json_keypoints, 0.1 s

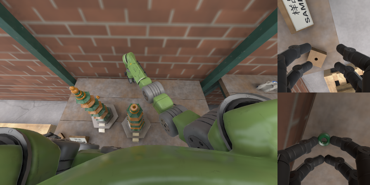R 612 -19 39, 1 1 -100, -97 -24 -1, 18, tips 18 -16 146, 18 18 146, -18 8 143, -18 -7 143. L 168 502 101, 1 0 -100, -87 49 -1, 42, tips 18 29 147, 18 -29 147, -18 -28 147, -18 28 146. Base. Camera 96 -9 737, 48 -7 -87, -15 -99 0
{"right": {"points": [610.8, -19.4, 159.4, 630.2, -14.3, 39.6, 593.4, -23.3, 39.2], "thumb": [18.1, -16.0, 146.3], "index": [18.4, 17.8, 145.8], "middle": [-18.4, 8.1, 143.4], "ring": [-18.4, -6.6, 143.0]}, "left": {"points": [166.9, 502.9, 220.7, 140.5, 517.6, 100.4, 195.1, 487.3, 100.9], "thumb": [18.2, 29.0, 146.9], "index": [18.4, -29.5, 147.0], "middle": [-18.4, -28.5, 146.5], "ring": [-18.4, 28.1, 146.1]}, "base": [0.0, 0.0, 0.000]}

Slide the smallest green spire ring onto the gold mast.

{"right": {"points": [598.5, -51.9, 178.6, 610.6, -49.5, 58.6, 587.3, -53.2, 58.5], "thumb": [18.1, -11.3, 144.9], "index": [18.4, 11.8, 144.3], "middle": [-18.4, 10.9, 144.8], "ring": [-18.4, -9.5, 144.4]}, "left": {"points": [166.6, 502.5, 220.9, 140.2, 517.4, 100.6, 195.0, 486.9, 101.2], "thumb": [18.2, 29.4, 146.9], "index": [18.4, -29.6, 147.0], "middle": [-18.4, -28.6, 146.5], "ring": [-18.4, 27.9, 146.2]}, "base": [0.0, 0.1, 0.000]}
